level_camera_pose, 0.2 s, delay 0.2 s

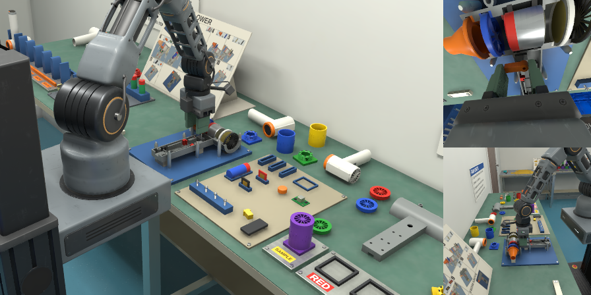R -41 716 1441, 0 100 0, 64 0 -77, 38. Base. Camera 787, 2 48 88, 100 -4 0
R490679610500600500564500423038 B500500500

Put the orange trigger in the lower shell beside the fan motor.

R490682610500600500564500423035
